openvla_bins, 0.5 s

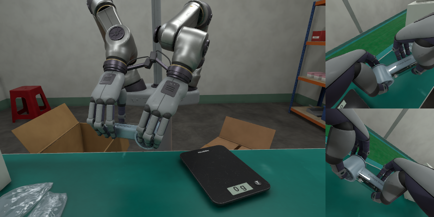R -128 52 511, 2 94 35, -22 35 -91, 45, tips 17 19 137, 25 81 138, 5 80 138, -14 80 134. L -33 62 488, -26 83 50, 32 -42 85, 50, tips 17 -18 137, 25 -84 138, 5 -84 138, -15 -84 134. Camera 1090, -2 -94 -35

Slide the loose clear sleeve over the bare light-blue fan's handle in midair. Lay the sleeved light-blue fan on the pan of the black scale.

118 114 126 128 128 128 128 128 129 128 128 129 128 128 130 128 128 130 128 144 130 125 128 128 128 85 128 128 128 128 128 128 128 128 128 128 128 128
